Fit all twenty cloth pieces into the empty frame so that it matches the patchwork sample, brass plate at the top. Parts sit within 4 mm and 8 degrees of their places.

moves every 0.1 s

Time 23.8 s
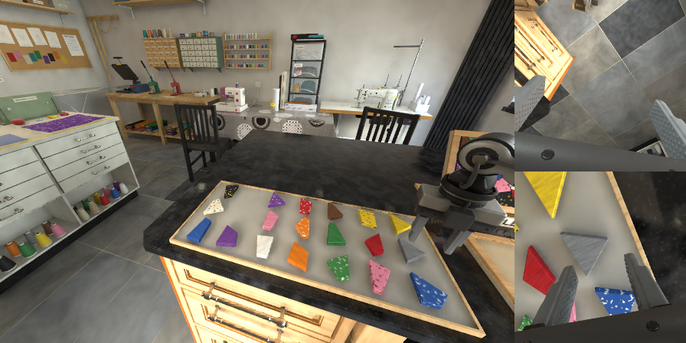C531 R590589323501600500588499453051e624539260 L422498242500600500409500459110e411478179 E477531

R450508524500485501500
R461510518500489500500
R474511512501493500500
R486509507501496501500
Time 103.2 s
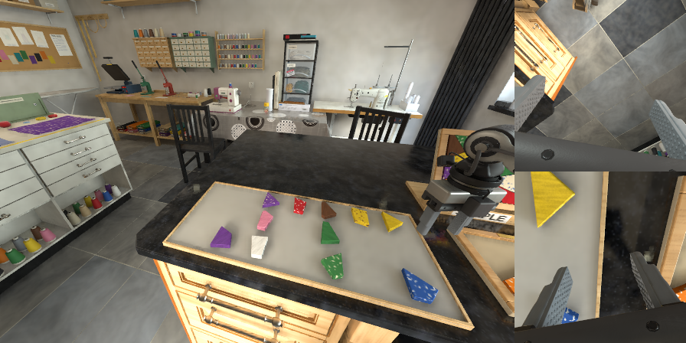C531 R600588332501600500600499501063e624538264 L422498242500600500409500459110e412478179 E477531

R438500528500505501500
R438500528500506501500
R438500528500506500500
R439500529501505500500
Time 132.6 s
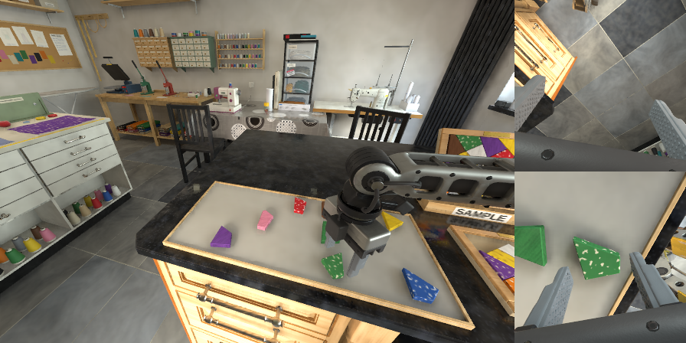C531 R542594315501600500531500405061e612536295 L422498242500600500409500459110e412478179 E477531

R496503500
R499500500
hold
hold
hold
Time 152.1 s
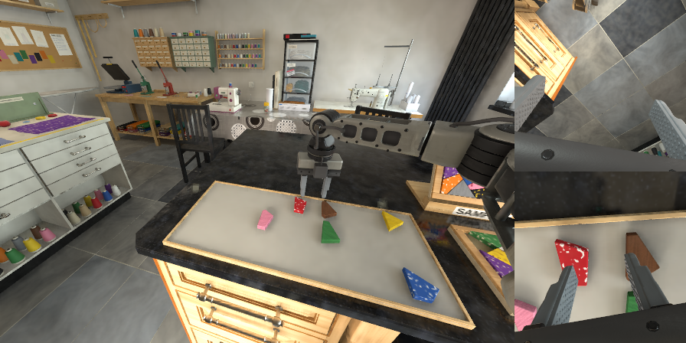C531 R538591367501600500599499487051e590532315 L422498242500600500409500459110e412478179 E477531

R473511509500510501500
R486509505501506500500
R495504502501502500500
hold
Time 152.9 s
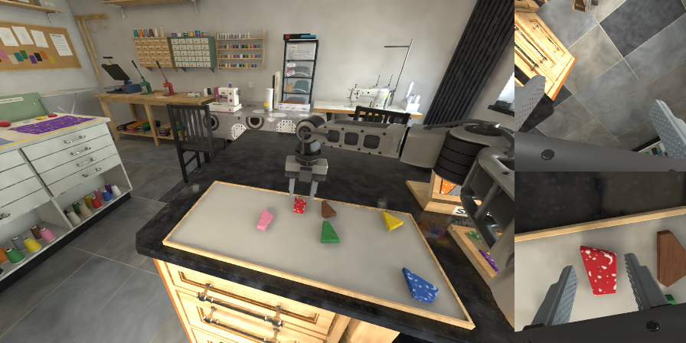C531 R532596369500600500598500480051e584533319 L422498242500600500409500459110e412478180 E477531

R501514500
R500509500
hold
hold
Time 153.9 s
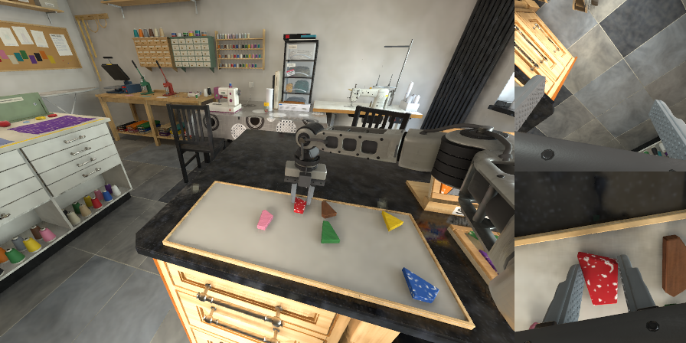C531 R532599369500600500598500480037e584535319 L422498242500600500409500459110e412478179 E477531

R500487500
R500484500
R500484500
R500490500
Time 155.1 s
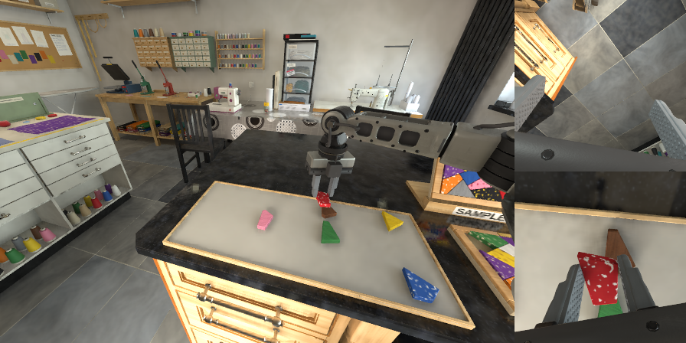C531 R549587362500600500599500511037e598532310 L422498242500600500409500459110e412478179 E477531

R557496475500469500500
R557497475499469500500
R556498475499469499500
R556499475500469499500
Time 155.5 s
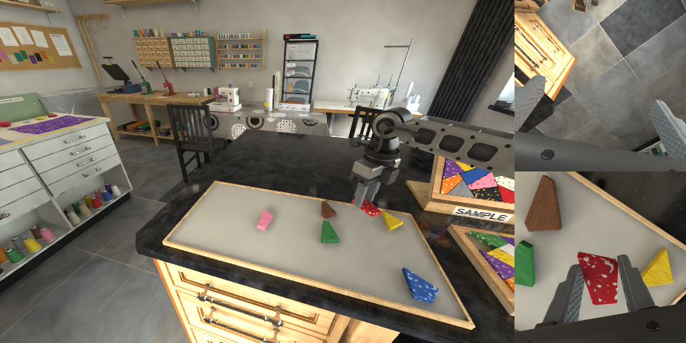C531 R573586352500600500584500554037e613535292 L422498242500600500409500459110e412478179 E477531

R557500474500469500500
R557500474499469500500
R556500475499468499500
R556500476500468499500
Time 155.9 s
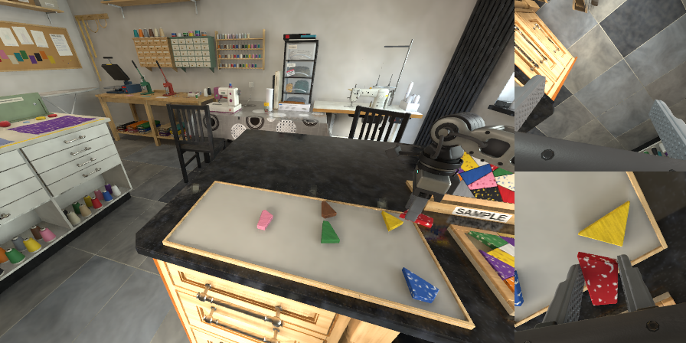C531 R598586341500600500551500586037e621538273 L422498242500600500409500459110e412478179 E477531

R557500475500469500500e507507464
R557501475499469500500e504510470
R556503475499468500500
R556504475500468499500
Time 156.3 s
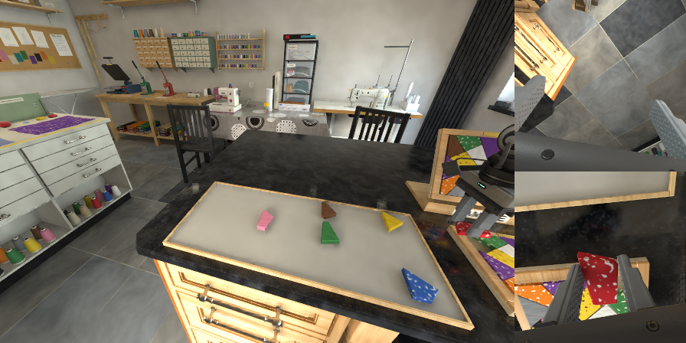C531 R623587331499600500507500600037e624542260 L422498242500600500409500459110e412478179 E477531

R557506475500468499500
R556507476500469499500
R551509478500472499500e500500490
R543510481500476499500e500502495
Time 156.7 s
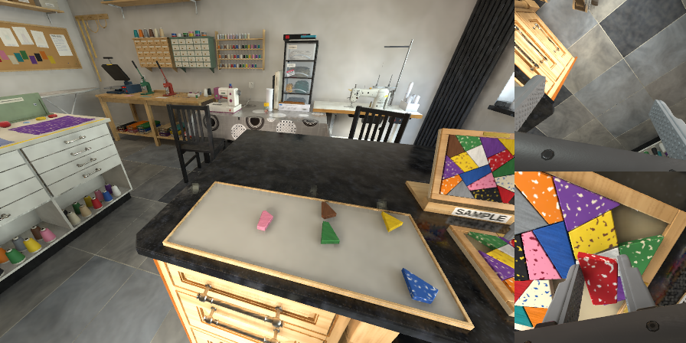C531 R647590321500600500463500593037e624542252 L422498242500600500409500459110e412478179 E477531

R531511487500482500500e500501499
R519511492500489500500e500503501
R508507497500495499500e500502500
R502502499500498499500
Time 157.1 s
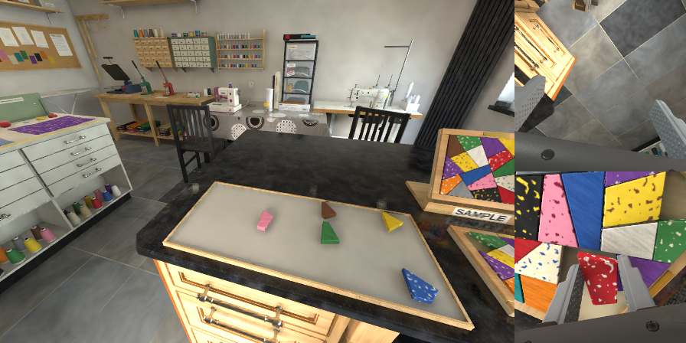C531 R656594317500600500447500585037e624543252 L422498242500600500409500459110e412478179 E477531

hold
hold
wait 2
R500502501
R500505502
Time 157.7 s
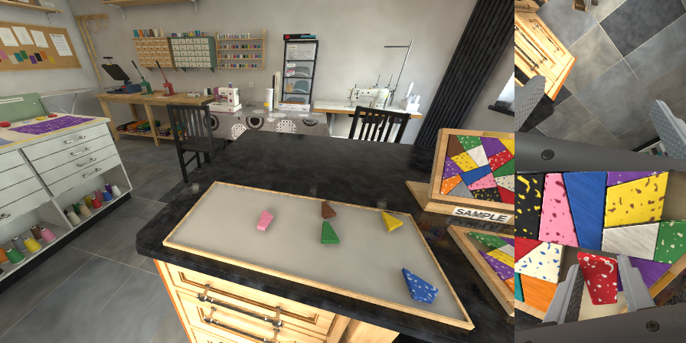C531 R656594317500600500447500585037e624542252 L422498242500600500409500459110e412478179 E477531

R500506501
R499506500
R499505500500499500500
R499504500
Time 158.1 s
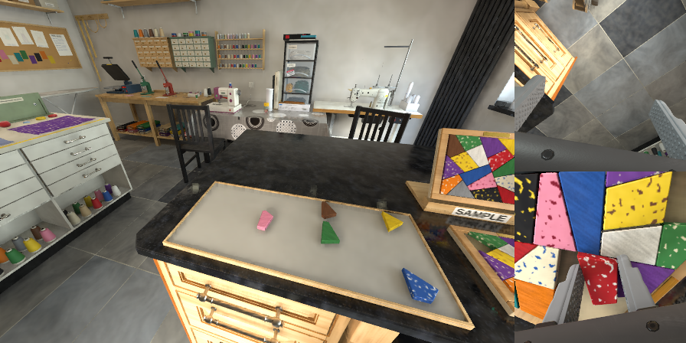C531 R656597317500600500446500584037e624543252 L422498242500600500409500459110e412478179 E477531

R499503500500499500500
hold
R500500500
hold
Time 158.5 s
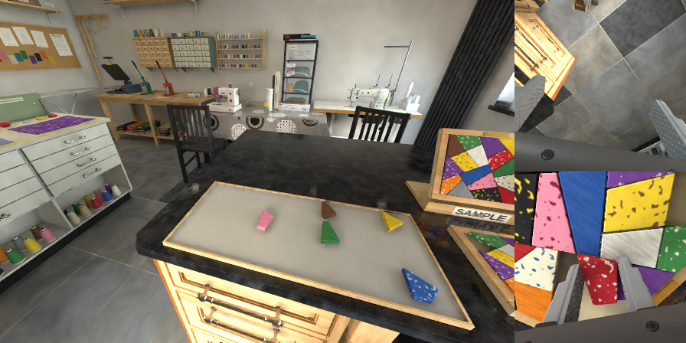C531 R656597317500600500445500584037e624543252 L422498242500600500409500459110e412478179 E477531

R500500500500500500510
R500500500500500500507
hold
hold
R500499500
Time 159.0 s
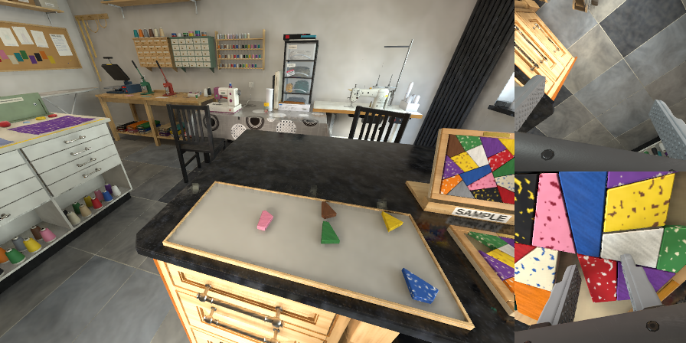C531 R656597317500600500445500584044e624543252 L422498242500600500409500459110e412478179 E477531

R500493500
R499486500
R495485501500503500500
R489487502500508500500
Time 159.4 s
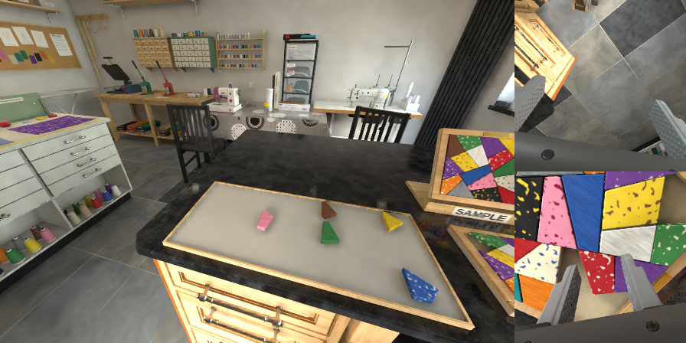C531 R655593317500600500447500585044e624542252 L422498242500600500409500459110e412478179 E477531

R477490504500515500500
R466492505500522500500e499505493
R457493507500528500500
R452494509500531500515
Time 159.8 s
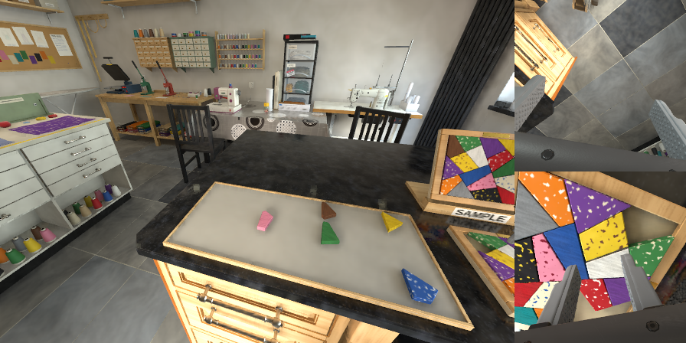C531 R641589319501600500475500597044e624543249 L422499242500600500409500459110e412478179 E477531

R449496509500533501500
R449497509500534501500e500504505
R449499508500533501500e500505510
R449499509500533501500
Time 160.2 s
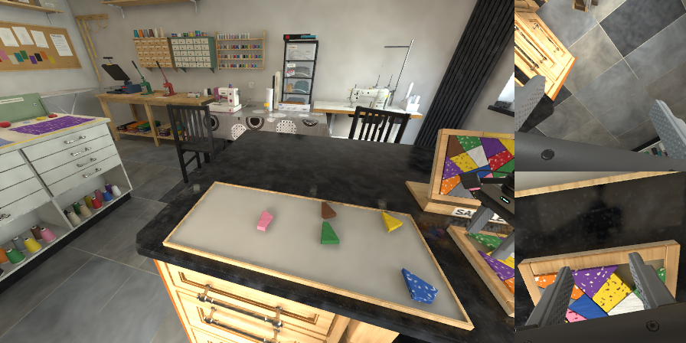C531 R619588323501600500523500597059e624544251 L422498242500600500409500459110e412478179 E477531

R449500509500534501500
R448500509500534500500
R449500509500533500500
R449500509501533501500e497498528
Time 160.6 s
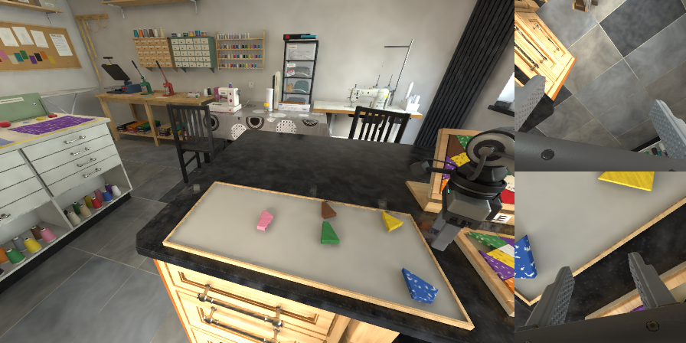C531 R597587326501600500567499574059e624541260 L422498242500600500409500459110e412478179 E477531

R449501509501534501500
R450501509500534501500
R450502508500533501500
R449503509500533500500
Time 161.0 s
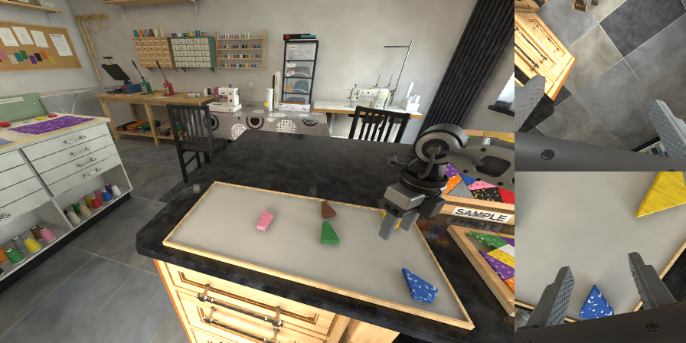C531 R575588330500600500594500534059e621539274 L422498242500600500409500459110e412478179 E477531

R449505509500534500500
R450507509500533501500
R455508507501530501500
R462508506501526500500
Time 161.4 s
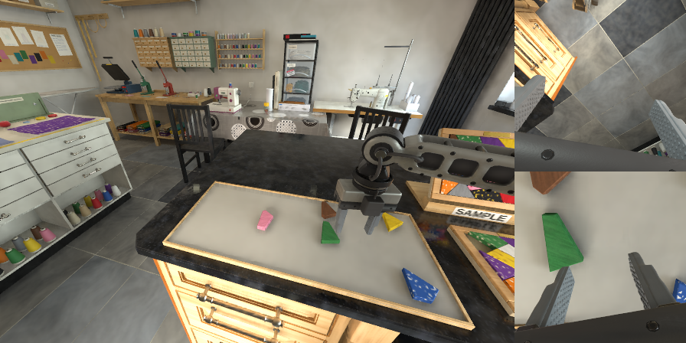C531 R554591333500600500599500487059e613536292 L422498242500600500409500459110e412478179 E477531

R473509505500519500500e483494522
R483509503500511501500
R492505502500505501500
R498502500
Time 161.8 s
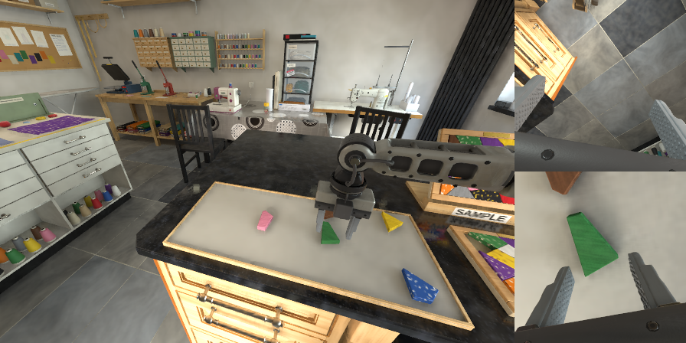C531 R545594334500600500595500468059e608534299 L422498242500600500409500459110e412478179 E477531

hold
hold
R500508500
R500515500
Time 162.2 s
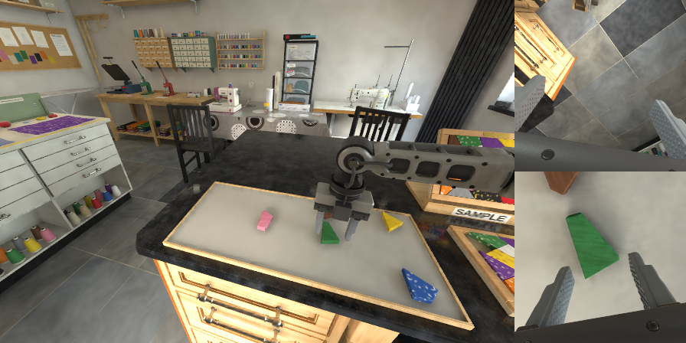C531 R545597334500600500595500468059e608535299 L422498242500600500409500459110e412478179 E477531

R500513500
R500508500
R500504500
hold
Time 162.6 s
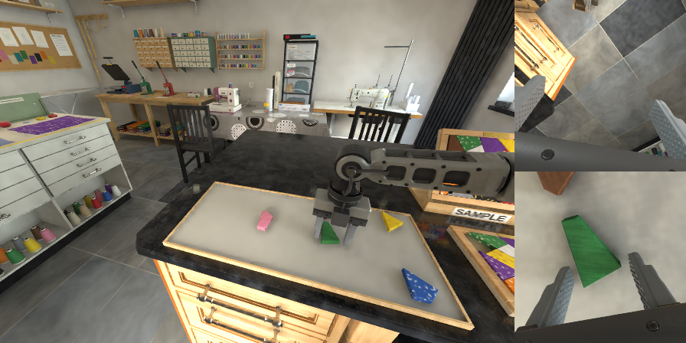C531 R545600334500600500595500468059e608536300 L422498242500600500409500459110e412478179 E477531

hold
R500500501500500500481
hold
R500500500
hold
R501499500500500500494
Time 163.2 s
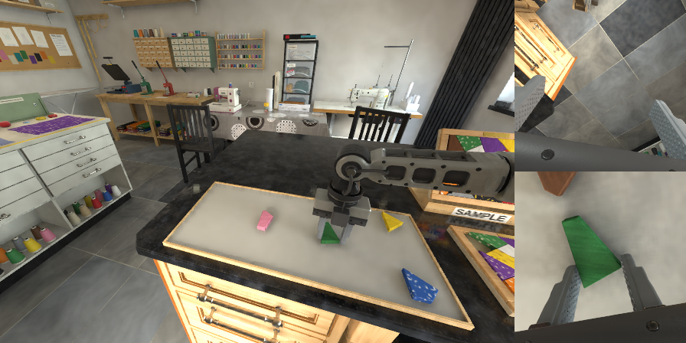C531 R545600334500600500595500468044e608536300 L422498242500600500409500459110e412478179 E477531

R500493500
R500487500
R500484500
R500485499
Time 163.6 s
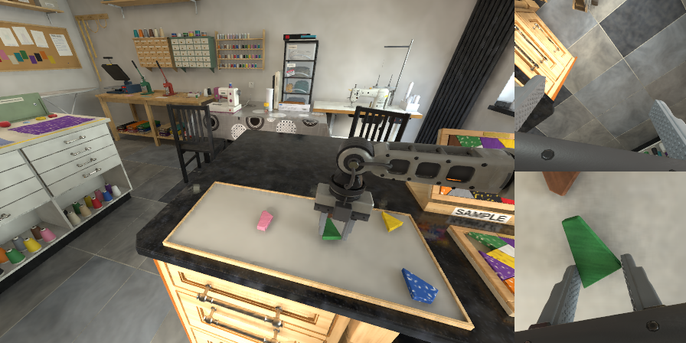C531 R545595334500600500595500468044e608535299 L422498242500600500409500459110e412478179 E477531

R500490500
hold
hold
hold
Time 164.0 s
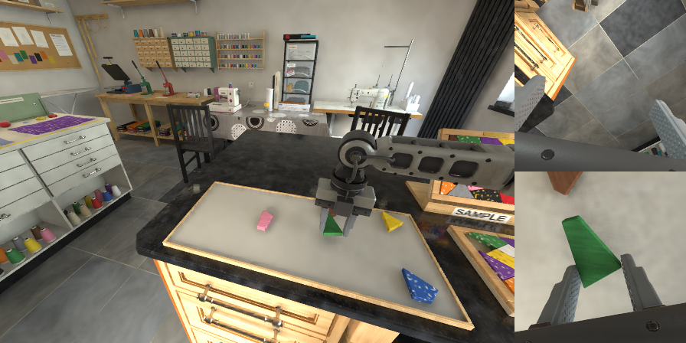C531 R545593334500600500595500468044e608534299 L422498242500600500409500459110e412478179 E477531

R506495499500497500500
R515490497500493500500
R529489494500487500500
R542491492500481500500
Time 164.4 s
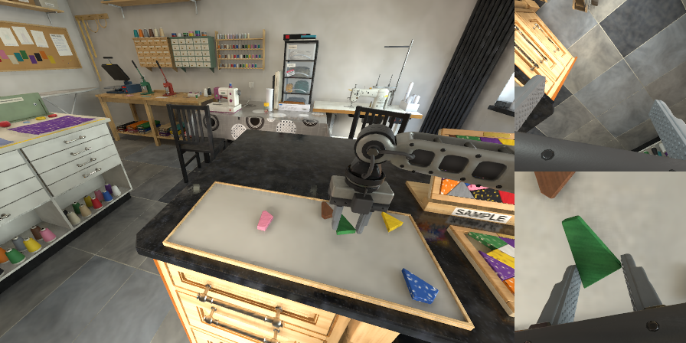C531 R555589333500600500598500482044e612535293 L422498242500600500409500459110e412478179 E477531

R553492490500475500500
R560494489500472499500
R563496488500470499500e516513450
R563498488500470499500e511515453
